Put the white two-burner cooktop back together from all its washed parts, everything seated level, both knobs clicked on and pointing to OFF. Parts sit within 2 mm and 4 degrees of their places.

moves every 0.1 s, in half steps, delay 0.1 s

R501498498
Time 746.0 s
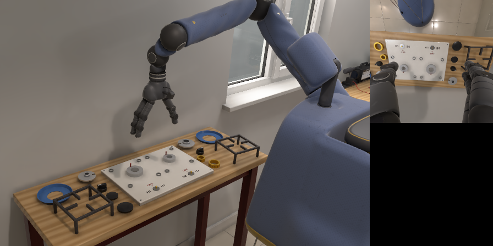C523 R482641576501600500425501434152t500408677i515590678m485590678e573534634

B499503500
B498511500
B496521500
R494500490 B494532500
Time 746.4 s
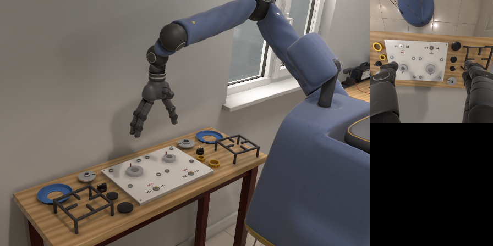C523 R479641573501600499425500434152t500408677i515590678m485590678e570534631

B491542500
B490550500
B489556500
B488561500
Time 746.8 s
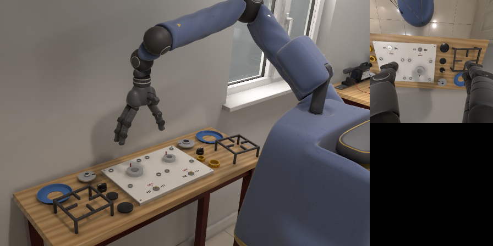C523 R466641555501600500425501434152t500408677i515590678m485590678e557534613

B487564500
B486566500
B486566500
B487563500
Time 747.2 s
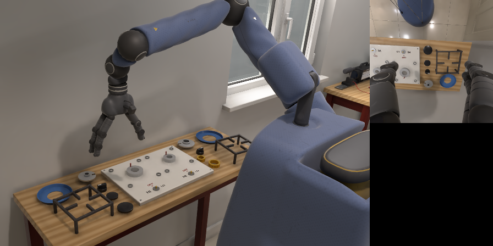C523 R450641535501600500425500434152t500408677i515590678m485590678e544534597

B489558500
B490553500
B491544500
B492537500
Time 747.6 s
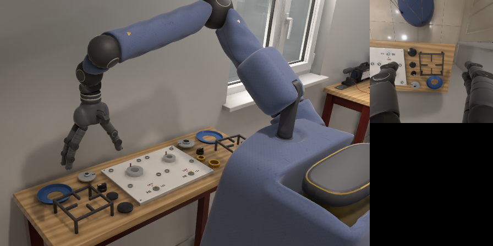C523 R435641515501600500425501434152t500408677i515590678m485590678e529534576

B494527500
B497516500
hold
hold
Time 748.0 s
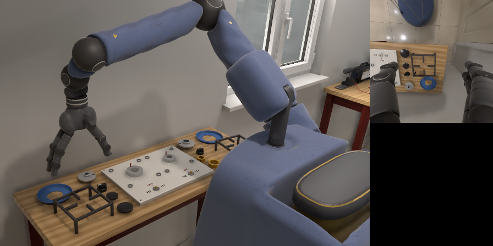C523 R429641507501600500425501434152t500408677i515590678m485590678e521534566

hold
hold
hold
hold
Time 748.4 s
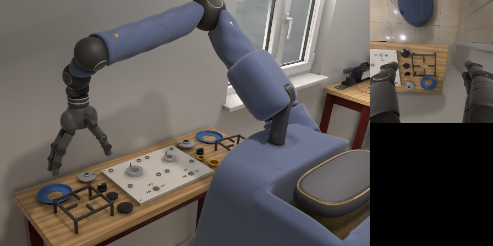C523 R429641508501600500425500434152t500408677i515590678m485590678e521534566

hold
hold
R489508512t500501500i500499500m500499500
R473522529501496503500t500504501i500497501m500497501
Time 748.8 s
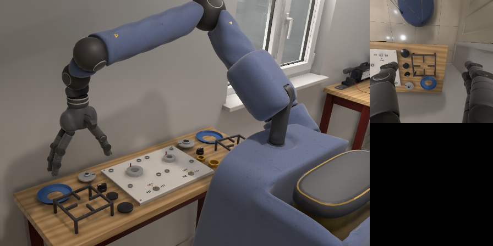C523 R428641509501600500425500434152t500408677i515590678m485590678e521534566

R453538550501494503500t500518506i500486505m500486505
R441548564500492500500t500504501i500498501m500498501e470532505
R431556574500490500500t500515504i500488503m500488503e465536502
R427558577502488501500t500494496i500504497m500504497e462540500
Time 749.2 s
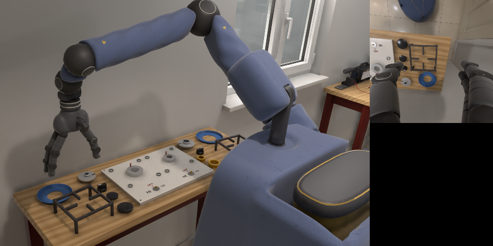C523 R416652522501600499429500430139t500420680i515582681m485582681e515541568

R427558581502488501500t500505501i500497501m500497501e458544498
R427560581502486501500t500522502i500484503m500484503e456548497
R428564580503486504500t500493498i500504498m500504498e453552495
R430566576503488504500t500485495i500509496m500509496e452556492
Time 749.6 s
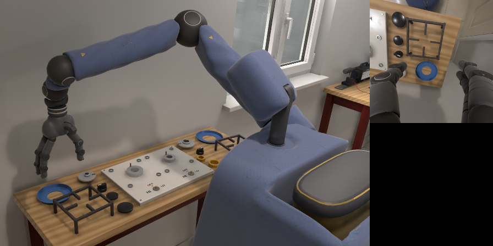C523 R401665540501600499436500423120t500431682i515573683m485573683e505550567

R431572574503488504500t500482495e448562491
R436578570504488502500
R448584556502490501500
R461586543501492503500
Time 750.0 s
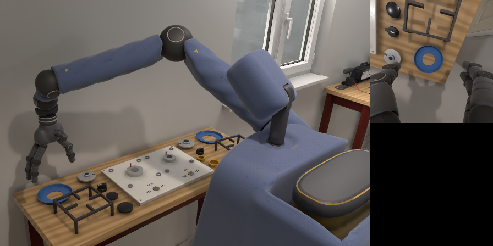C523 R387683556502600499443500418150t500413677i515585678m485585678e494564564

R481570524
R494550506
R502530496
R502512496
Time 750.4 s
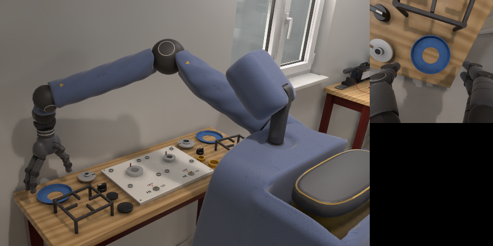C523 R384694559501600499444500417150t500413677i515585678m485585678e491572566

R502504496
hold
R501500498
hold
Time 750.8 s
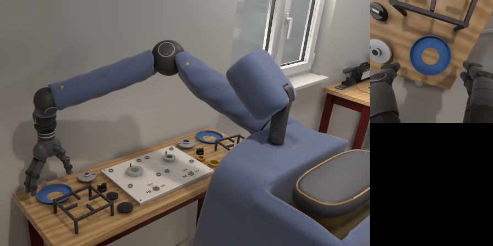C523 R384696559500600500444500417150t500413677i515585678m485585678e491573567

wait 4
R500496496e494500490
R500494496
hold
hold
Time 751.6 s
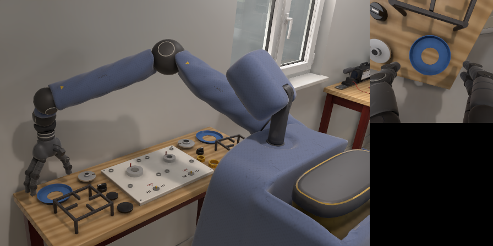C523 R384695559500600500444500417150t500413677i515585678m485585678e491572566

R503498499
R505502498
R514516494
R524532493
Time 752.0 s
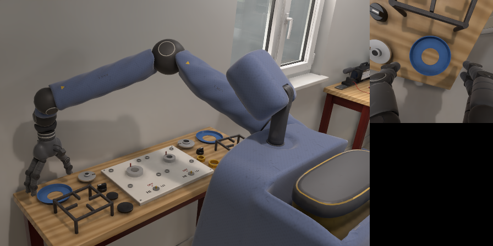C523 R385696559500600500444500417150t500413677i515585678m485586678e492572566

R519540494
R508540498
R502538496
R501532498
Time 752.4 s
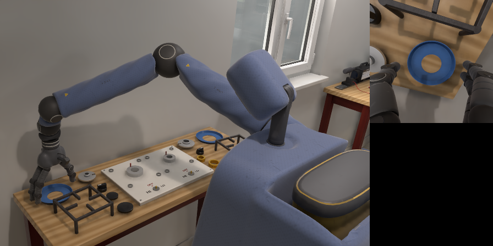C523 R388705558500600500444500417150t500413677i515586678m485586678e492576570

R501516498e492528507
hold
hold
R502498496
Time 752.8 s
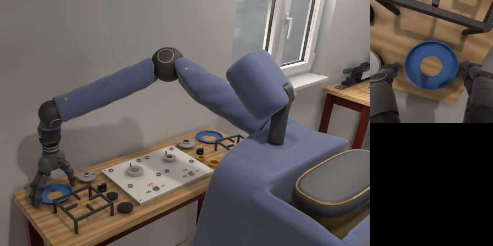C523 R388708558500600500444500417150t500413677i515586678m485586678e491580571

Rt500505500i500496500m500496500
Rt500513500i500488500m500488500
Ri500489500m500489500
Rt500508500i500489500m500489500
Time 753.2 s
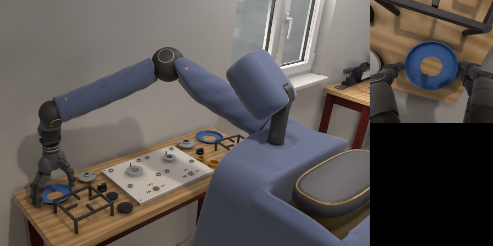C523 R388708558500600500444500417130t500423677i515575678m485575678e491580571

Rt500506500i500489500m500489500
Rt500503500i500489500m500502500
Rt500498501i500499500m500499500
Rt500505503i500498501m500495501
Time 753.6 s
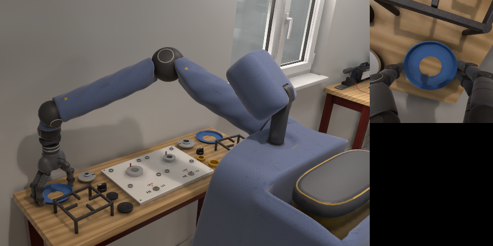C523 R388708558500600500444500417125t500423676i515569678m485572678e491580571

Rt500513503i500493501m500488501
Rt500515502i500491501m500489501
Rt500517501i500487501m500486501
R501498498i500487501
R501496498m500486501
R501492498i500487501
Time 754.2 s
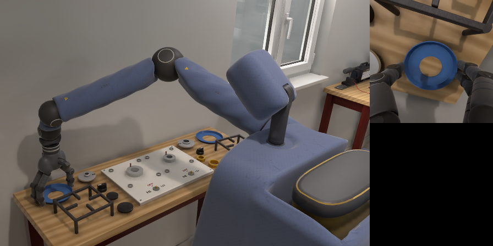C523 R388708558500600500444500417121t500426677i515569678m485569678e491580572

R501486498
R503468499
R506448501
R521422511
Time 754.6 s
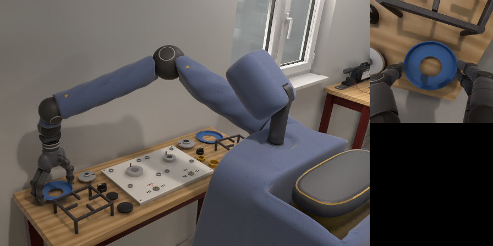C523 R388702558500600500444500417121t500425677i515568678m485569678e493577572

R541408524e542438515
R565416544
R587434558
R599460569
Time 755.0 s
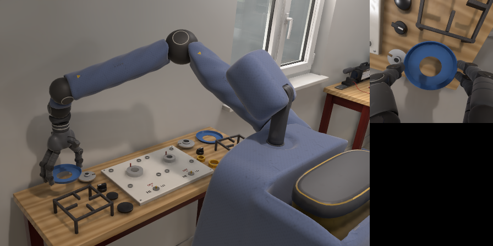C523 R401686566499600500444500417121t500425677i515568678m485569678e507563580

R605478572e588470569
R606490570e587476562
R607494571e590482564
R606498568e588490560
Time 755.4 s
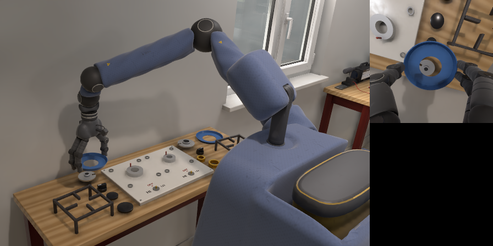C523 R424683582499600500444499417121t500425677i515568678m485569678e528557595

R606496570501500498500e591490555
R607498571e593494552
R606498570e593494547
R604496569e594494541
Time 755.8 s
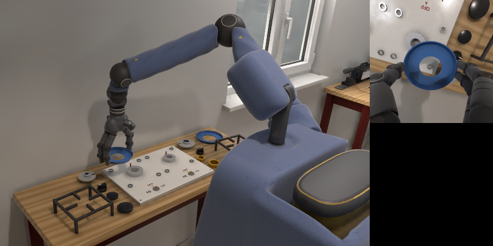C523 R448683598499600500445499417121t500425677i515568678m485569678e551554607

R604496569e594498536
R606498568e596500533
R606496570e597502531
R606500570e596504528
